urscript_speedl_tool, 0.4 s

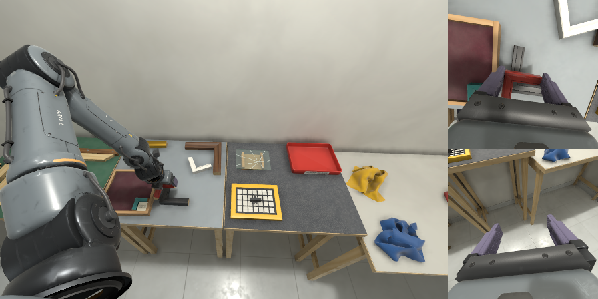R 301 784 -179, 37 52 77, 93 -14 -35, 94. L -258 736 451, 2 95 31, 100 0 -6, 75. Base. Head 63 49. Camera 824, 0 75 66, 100 0 0

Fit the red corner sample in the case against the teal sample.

speedl(in_tool([0.000, 0.000, 0.000, 0.00, 0.00, 0.00]), a=5) # right
rq_move(0) # right
speedl(in_tool([-0.069, -0.227, -0.010, 0.03, 0.00, -0.11]), a=5) # left
rq_move(77) # left
set_base([0.000, 0.000, 0.000])
set_head([0.00, 0.00])
